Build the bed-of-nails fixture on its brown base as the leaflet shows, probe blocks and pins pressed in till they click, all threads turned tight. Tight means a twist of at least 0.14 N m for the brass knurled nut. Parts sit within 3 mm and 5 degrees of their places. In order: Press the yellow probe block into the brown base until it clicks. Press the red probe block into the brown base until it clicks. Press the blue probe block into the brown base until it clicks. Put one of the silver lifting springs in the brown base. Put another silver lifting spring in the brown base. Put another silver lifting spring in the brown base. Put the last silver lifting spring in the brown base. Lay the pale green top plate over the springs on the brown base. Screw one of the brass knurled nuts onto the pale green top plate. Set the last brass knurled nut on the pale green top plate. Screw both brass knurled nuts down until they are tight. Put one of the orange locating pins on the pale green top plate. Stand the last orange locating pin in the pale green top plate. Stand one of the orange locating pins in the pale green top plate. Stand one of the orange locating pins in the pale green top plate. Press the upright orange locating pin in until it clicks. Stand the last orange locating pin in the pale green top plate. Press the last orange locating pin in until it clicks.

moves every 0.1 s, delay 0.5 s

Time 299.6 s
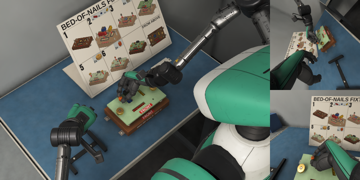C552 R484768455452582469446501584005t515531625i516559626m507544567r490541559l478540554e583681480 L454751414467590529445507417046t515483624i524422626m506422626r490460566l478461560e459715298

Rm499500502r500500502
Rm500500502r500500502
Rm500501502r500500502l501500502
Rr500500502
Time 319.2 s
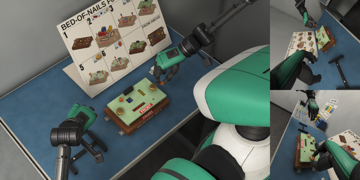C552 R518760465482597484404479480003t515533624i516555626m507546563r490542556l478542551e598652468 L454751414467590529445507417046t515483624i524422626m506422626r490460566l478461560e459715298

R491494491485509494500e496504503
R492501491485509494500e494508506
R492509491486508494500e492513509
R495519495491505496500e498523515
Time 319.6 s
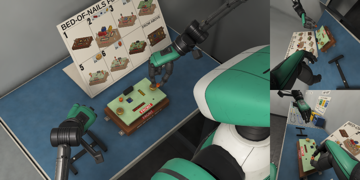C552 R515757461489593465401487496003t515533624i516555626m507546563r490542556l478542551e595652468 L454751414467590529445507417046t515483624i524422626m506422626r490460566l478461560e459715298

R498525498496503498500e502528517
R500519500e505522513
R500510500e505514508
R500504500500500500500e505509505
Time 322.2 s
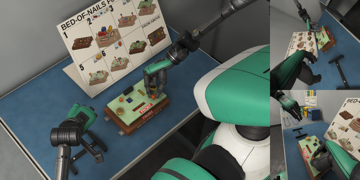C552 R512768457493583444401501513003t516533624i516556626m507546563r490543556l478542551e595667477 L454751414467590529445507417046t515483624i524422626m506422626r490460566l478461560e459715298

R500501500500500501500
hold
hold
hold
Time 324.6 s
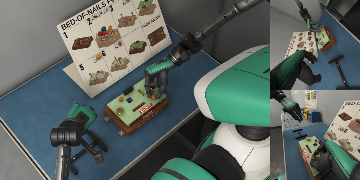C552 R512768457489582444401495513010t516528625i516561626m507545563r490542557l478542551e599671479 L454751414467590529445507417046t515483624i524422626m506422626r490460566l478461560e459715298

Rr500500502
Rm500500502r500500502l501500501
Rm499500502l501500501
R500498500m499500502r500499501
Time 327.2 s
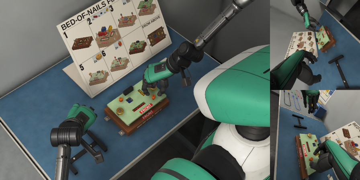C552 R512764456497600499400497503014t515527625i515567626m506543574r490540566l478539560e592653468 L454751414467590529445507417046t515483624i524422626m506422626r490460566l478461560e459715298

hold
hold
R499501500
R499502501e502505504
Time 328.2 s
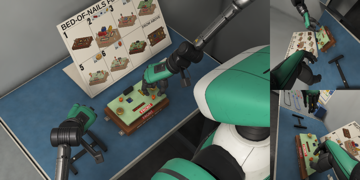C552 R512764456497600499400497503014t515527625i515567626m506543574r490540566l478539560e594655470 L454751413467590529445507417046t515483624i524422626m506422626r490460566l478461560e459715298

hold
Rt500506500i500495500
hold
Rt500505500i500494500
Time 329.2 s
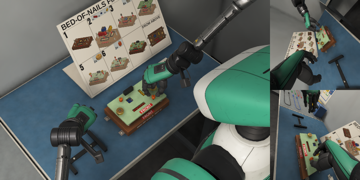C552 R512765456497600499400497503005t515533625i515561626m506543574r490540566l478539560e594656470 L454751414467590529445507417046t515483624i524422626m506422626r490460566l478461560e459715298

Rt500505498i501494498r500500499
Rt501510496i501492497m500500497r500500497l501501498
Rt501512495i501492496
Rt502510497i501497499m500500497r500500497l501501497
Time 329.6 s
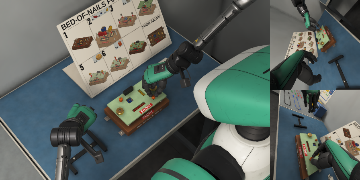C552 R512765456497600499400497503000t515538625i516555626m506543574r490540566l478539560e594656470 L454751414467590529445507417046t515483624i524422626m506422626r490460566l478461560e459715298

Rt501506499m500500497r500500497
Ri500499500r500501498l500500498
Rt502506499i499500500m500500499
Rt502504499i500501500m500500502r500500502l500500501
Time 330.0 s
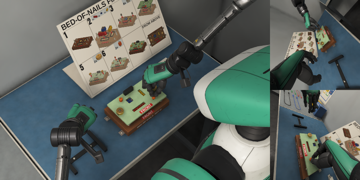C552 R512765456497600499400497503000t514539624i517548625m506544572r490540564l479539558e594656470 L454751414467590529445507417046t515483624i524422626m506422626r490460566l478461560e459715298

Rt502508498i501496499
Rt502506499i500498499
Rt502504499i500499500l500500501
Rt502499499i500503500m500500502r500500501
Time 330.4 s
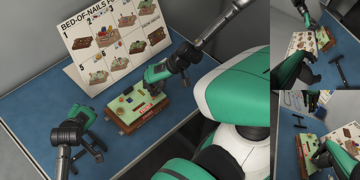C552 R512765456497600499400497503000t513539625i517550625m506544569r490541561l479540556e594656470 L454751414467590529445507417046t515483624i524422626m506422626r490460566l478461560e459715298

Rt502494500i499507500m500500503r500500502l500500502
Rt502492500i499509500r500500502l501499502
Ri499507500r500500502l500500501
Rl500500501
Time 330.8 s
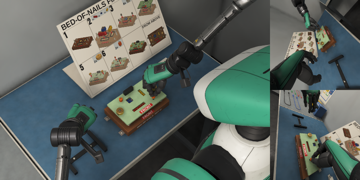C552 R512765456497600499400497503000t513541625i517552626m506544571r490540563l479540557e594656470 L454751414467590529445507417046t515483624i524422626m506422626r490460566l478461560e459715298

Rt500499500
hold
hold
hold
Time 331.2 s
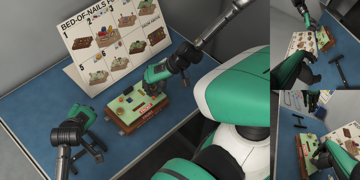C552 R512765456497600499400497503002t515535624i516559626m506544574r490540565l479539559e594656470 L454751414467590529445507417046t515483624i524422626m506422626r490460566l478461560e459715298

hold
hold
hold
hold
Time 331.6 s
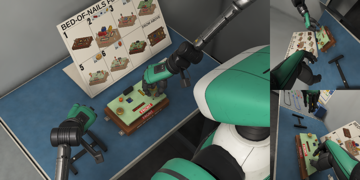C552 R512765456497600499400497503005t515533624i516561625m506544574r490540566l478539560e594656470 L454751414467590529445507417046t515483624i524422626m506422626r490460566l478461560e459715298

R501499501500504500500t499495500i499505500e507506505
R501498501500508500500e511510508
R502498502500510500500t500496500e512513509
R502499502501511500500e512515509
R501499502500511500500e511517509
R501499501500511500500e510518509
R501497502500511501500
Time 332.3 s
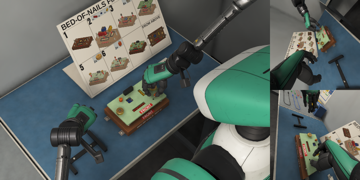C552 R512765456497600499400497507008t515530625i515563625m506544574r490540566l478539560e596658472 L454751413467590529445507417046t515483624i524422626m506422626r490460566l478461560e459715298

R502498502500512501500
R501498501500512500500
R501499501501511500500
R501499501501510500500
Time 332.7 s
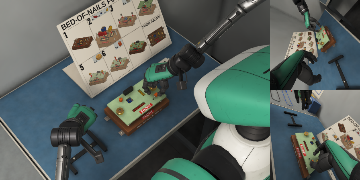C552 R513764457497600500403497522012t515528624i515565625m506544574r490540566l478539560e601665476 L454751414467590529445507417046t515483624i524422626m506422626r490460566l478461560e459715298

R501499501500509500500
R501499501500507500500
R501499501500504500500
R500499500500502500500
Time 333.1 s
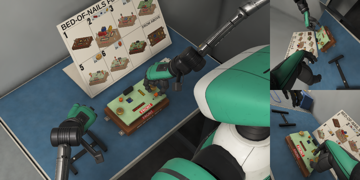C552 R513763457497600501408497539012t515528624i515565625m506544574r490540566l478539560e601667477 L454751414467590529445507417046t515483624i524422626m506422626r490460566l478461560e459715298

hold
R500500500
hold
hold
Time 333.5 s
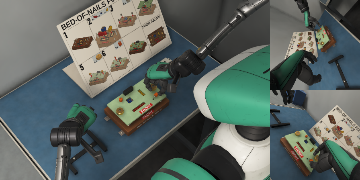C552 R514763458497600501413497549012t515528624i515565625m506544574r490540566l478539560e600668477 L454751414467590529445507417046t515483624i524422626m506422626r490460566l478461560e459715298

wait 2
R501504502500501500500
R502509503500502499500
R502511503
R501511501500501500500
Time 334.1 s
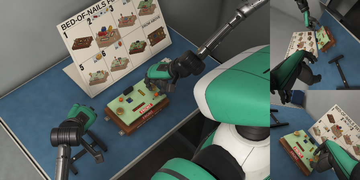C552 R514763458497600501414497550012t515528624i515565625m506544574r490540566l478539560e600668477 L454751414467590529445507417046t515483624i524422626m506422626r490460566l478461560e459715298

R501510500
R501508500
hold
hold
hold
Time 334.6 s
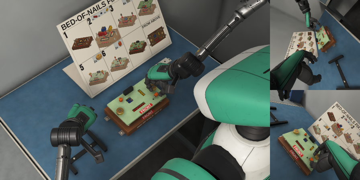C552 R514767459498600501415497552012t515528624i515565625m506544574r490540566l478539560e598670478 L454751414467590529445507417046t515483624i524422626m506422626r490460566l478461560e459715298

Rt500503500i500497500
Rt500505500i501495500
Ri501495500
Rt500505500i500494500
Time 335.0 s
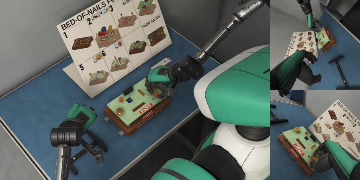C552 R515769459497600502415497552011t515528624i515565625m506544574r490540566l478539560e598672479 L454751413467590529445507417046t515483624i524422626m506422626r490460566l478461560e459715298

Rt500505500i500495500
Rt500505500i500494500
Rt500502499i500498499
Rt500506498i501494498m500500499r500500499l501500499
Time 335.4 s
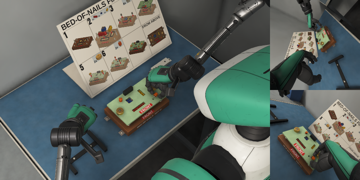C552 R515769459498600501415497552006t515531625i516561626m506544574r490540566l478539560e598671479 L454751413467590529445507417046t515483624i524422626m506422626r490460566l478461560e459715298

Rt501511496i502490496m500500497r500500497l501500497
Rt501512496
Rt501511497m500500497r500500497l501500497
Ri501490496m500500497r500500497
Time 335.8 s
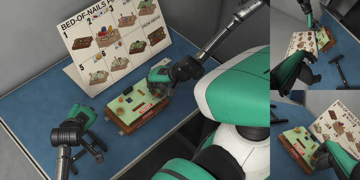C552 R515769459497600501415497552003t515533625i516557626m506544574r490540566l478539560e598671479 L454751413467590529445507417046t515483624i524422626m506422626r490460566l478461560e459715298

Rm500500497r500500497l500500498
Rm500500497r500500497l500500498
hold
R500499501i502490497m500500497r500501497l500501498
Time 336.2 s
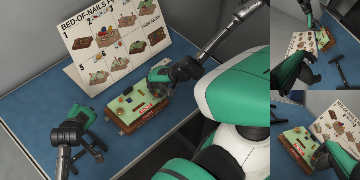C552 R515769459497600501415497552001t515534624i516556625m506544571r490540563l479540557e598672479 L454751414467590529445507417046t515483624i524422626m506422626r490460566l478461560e459715298

R500488501500501500500
R501477502500503500500t502511497m500500497l500501498
R503480505500509500500m500500497r499501498
R506490508500515500500
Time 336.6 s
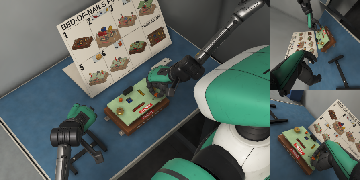C552 R515769459497600501415497552001t515534624i516556625m506544567r490540560l479540554e598672479 L454751413467590529445507417046t515483624i524422626m506422626r490460566l478461560e459715298

R507499510500519500500
R507504511500520500500t502510497m500501499r500502499l500501499
R507506511500519500500
R507505511500519500500
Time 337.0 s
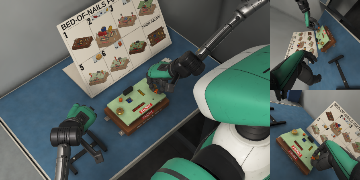C552 R515763460498600502418497557001t515534624i517556626m506544564r490541557l479541552e601668477 L454751414467590529445507417046t515483624i524422626m506422626r490460566l478461560e459715298

R508505511500519499500
R508505511500519499500
R507505510500520500500
R507505511501520500500
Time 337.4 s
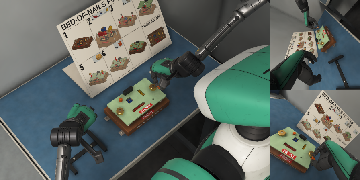C552 R518764465498600502437497578002t515534624i517556626m506545562r490543556l478542551e598669478 L454751414467590529445507417046t515483624i524422626m506422626r490460566l478461560e459715298

R507505511500519500500
R507505511500519500500
R508505510500519500500
R507505510500519500500
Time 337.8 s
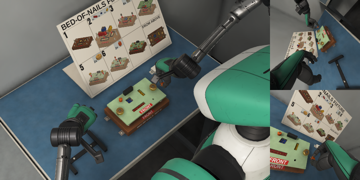C552 R521766470499600503462497593002t515534624i517556626m506545562r490543556l478542551e594670478 L454751414467590529445507417046t515483624i524422626m506422626r490460566l478461560e459715298

R507505511500519500500
R507505511500519499500
R508505511500519499500
R508505511500519500500
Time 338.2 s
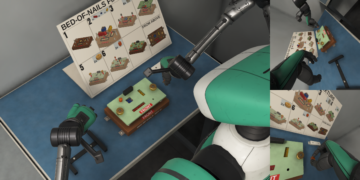C552 R525768474499600503490497599002t515534624i517556626m506545562r490543556l478542551e590672478 L454751414467590529445507417046t515483624i524422626m506422626r490460566l478461560e459715298

R507505511500520500500
R507505510500520500500
R507505510500519500500
R507506510500518500500
